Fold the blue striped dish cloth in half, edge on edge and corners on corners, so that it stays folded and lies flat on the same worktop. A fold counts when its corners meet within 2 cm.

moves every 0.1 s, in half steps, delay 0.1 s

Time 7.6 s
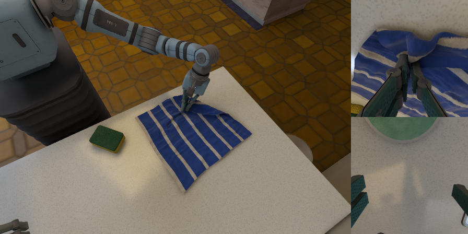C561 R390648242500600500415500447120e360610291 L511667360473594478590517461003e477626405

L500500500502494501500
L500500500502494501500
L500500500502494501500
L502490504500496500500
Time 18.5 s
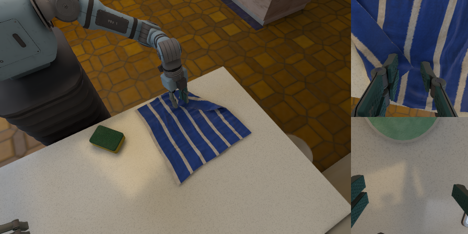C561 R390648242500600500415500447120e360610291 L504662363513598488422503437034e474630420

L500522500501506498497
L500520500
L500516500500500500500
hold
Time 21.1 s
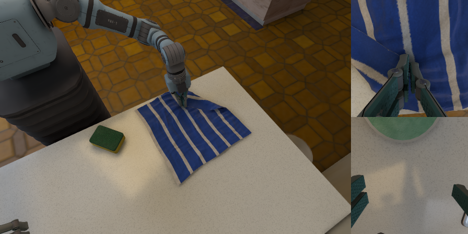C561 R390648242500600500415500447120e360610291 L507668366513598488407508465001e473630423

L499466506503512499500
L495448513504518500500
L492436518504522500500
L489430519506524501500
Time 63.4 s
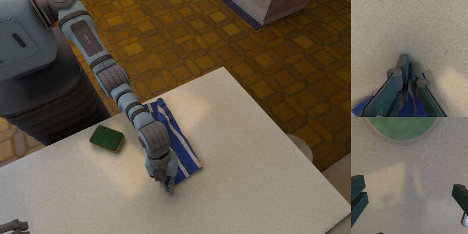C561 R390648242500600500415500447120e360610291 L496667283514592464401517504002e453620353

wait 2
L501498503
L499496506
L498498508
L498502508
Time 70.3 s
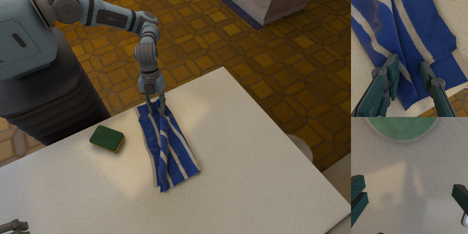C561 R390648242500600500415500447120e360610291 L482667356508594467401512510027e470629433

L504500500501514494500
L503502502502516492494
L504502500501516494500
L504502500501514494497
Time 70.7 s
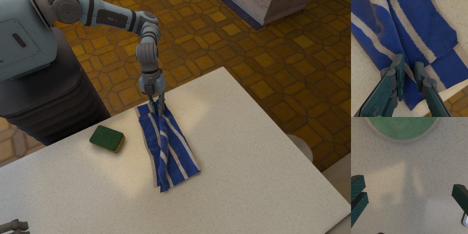C561 R390648242500600500415500447120e360610291 L483667356509594467404516522012e470629433

L505500499500512496495
L505500499501508498500
L506500497501506498495
L506500497499506497500
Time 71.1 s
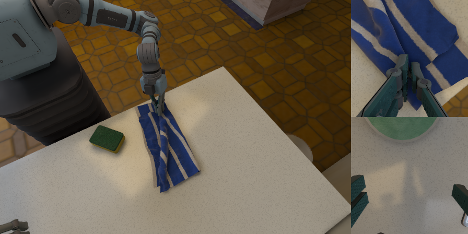C561 R390648242500600500415500447120e360610291 L484667356508594467406518529002e470629432

L504500498499506497500
L500502500501504498500
L500500500501502498500
L500500500
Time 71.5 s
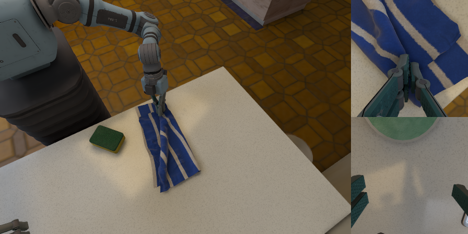C561 R390648242500600500415500447120e360610291 L485667356508594467408520533001e470629432

hold
hold
L501494503500496500500
L503486506500492500500
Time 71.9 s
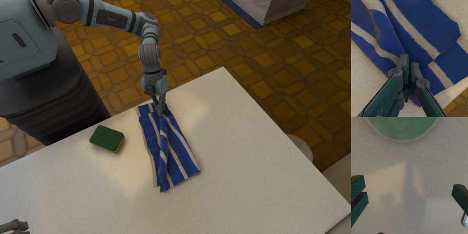C561 R390648242500600500415500447120e360610291 L485667356509594467407520532001e470629432

L506480510500486500500
L509478512500480500500
L514482515500476500500
L519486515500474500500
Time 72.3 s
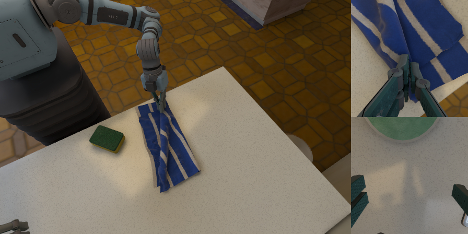C561 R390648242500600500415500447120e360610291 L487663358514594468404520519001e473623435

L521492516500472500500
L521496516500470500500
L521502516500470500500
L520504514500470500500
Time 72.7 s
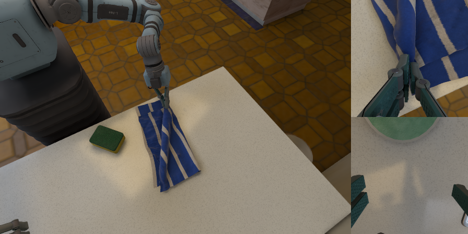C561 R390648242500600500415500447120e360610291 L491662361519594471402520502001e474618437

L517506510500476500500
L512504507500482500500
L507504504500490500500
hold
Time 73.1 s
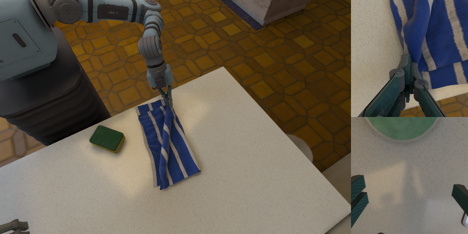C561 R390648242500600500415500447120e360610291 L494663363523594474403520486000e474618437

hold
hold
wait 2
L496486500500500500511
L491474500500502500523
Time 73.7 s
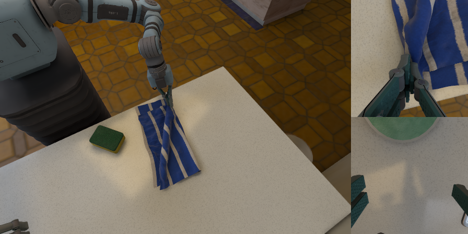C561 R390648242500600500415500447120e360610291 L494662363523594475403520486000e474618437

L480466498501508503500
L470470499500514504523
L462480499501524505500
L455488498502530508506
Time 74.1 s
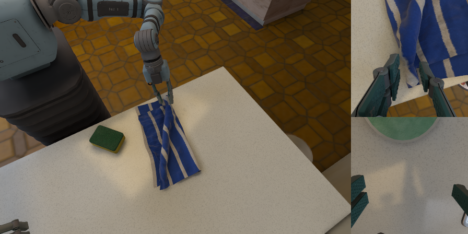C561 R390648242500600500415500447120e360610291 L488656363519594473402518495030e476610438

L452494496506534510500
L452496496508534509506
L450496495506536510500
L451496497503536511506
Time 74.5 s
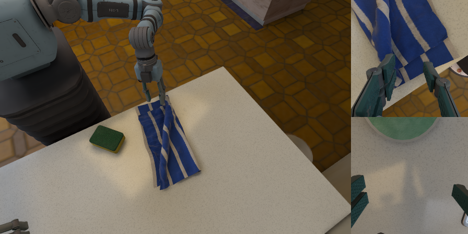C561 R390648242500600500415500447120e360610291 L479655362506596474403512519043e476616435

L451496497497534510500
L453496498492532509500
L459496500493528508503
L470496499494520506500
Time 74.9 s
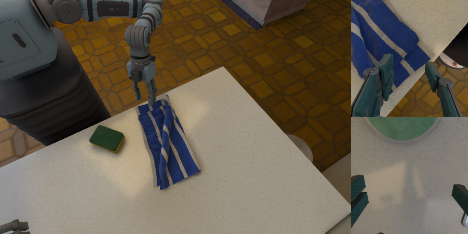C561 R390648242500600500415500447120e360610291 L470654362496596471408508538051e476612437

L484498500497512505500
hold
hold
L499504493498506499497
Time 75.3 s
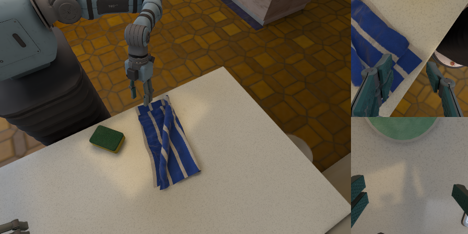C561 R390648242500600500415500447120e360610291 L467654362492595470411506545052e477607438

L496510486498516499493
L495514481498524499500
L495516476497528498496
L494518474497532498500
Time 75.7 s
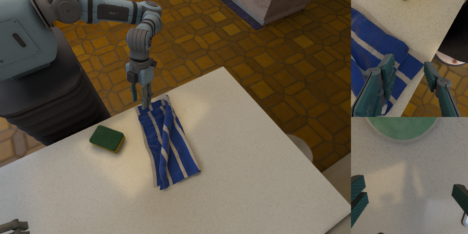C561 R390648242500600500415500447120e360610291 L467656358488595470419508558041e474623432

L495520472497532498497
L494518474498532496500
L493516475498530496500
L493514480498524496500
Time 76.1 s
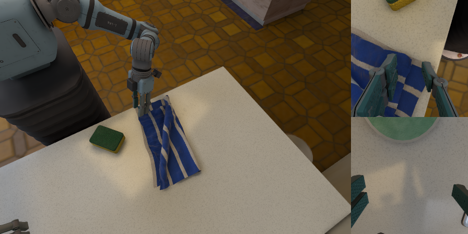C561 R390648242500600500415500447120e360610291 L466660353482594471432510573038e470634424

L495510485498518499500
hold
L501502498498502499497
L500500500
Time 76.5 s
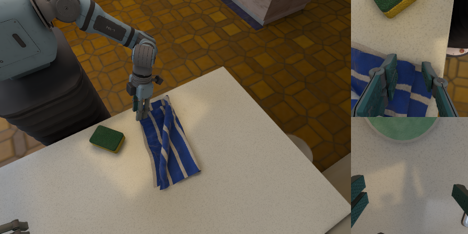C561 R390648242500600500415500447120e360610291 L465662351480594472441511580036e467639417

hold
hold
hold
L500502500502492501500
L500504500502484501500
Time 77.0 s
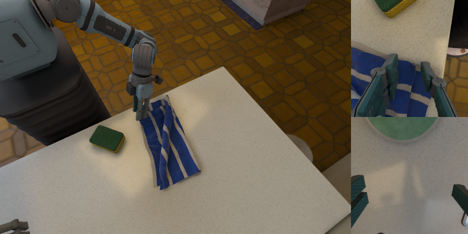C561 R390648242500600500415500447120e360610291 L465662351480594472440511579035e467639417

L498504499502474501500
L498504499500468500500
L498504499499466502500
L497506501501468503500
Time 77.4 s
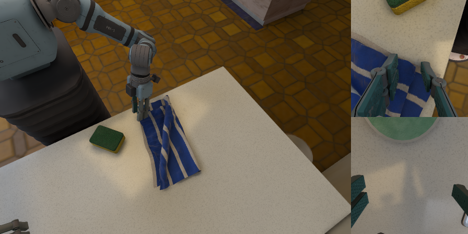C561 R390648242500600500415500447120e360610291 L465663350485594470428510569035e466640419

L498506499501470503500
L498508499502474501500
L498512499502482501500
L500516500
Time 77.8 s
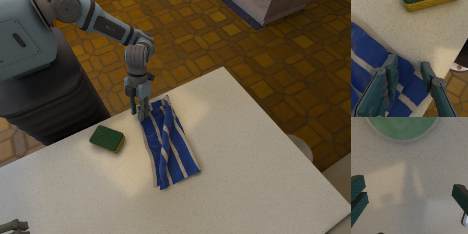C561 R390648242500600500415500447120e360610291 L465664350491594467414509550035e464642420

L500516500
L499512502
hold
hold
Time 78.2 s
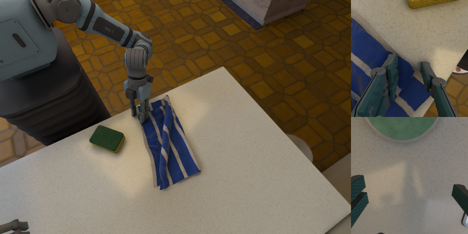C561 R390648242500600500415500447120e360610291 L465667350491594467413508548035e463643421

hold
L503500499498504499492
L505502499498510496485
L507502499499514495500
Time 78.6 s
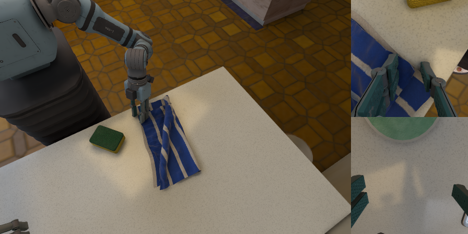C561 R390648242500600500415500447120e360610291 L465667350491594467414509550030e463643421

L507502499499516495490
L505502499499520493500
L505502499499520493493
L507502499499516495493
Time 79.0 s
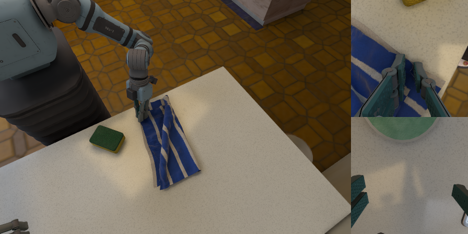C561 R390648242500600500415500447120e360610291 L466668350491594467423514562005e463642421

L508500498498510496500
L508500498499506497495
L508500498499504497500
L505500499499504497500
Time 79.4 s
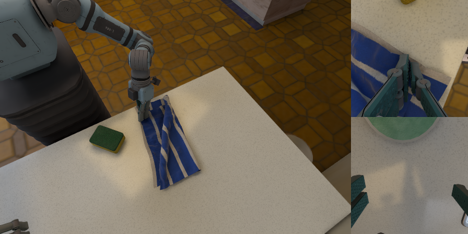C561 R390648242500600500415500447120e360610291 L468668350491594467426516566002e464642421

L500500500499506497500
hold
hold
L500500500
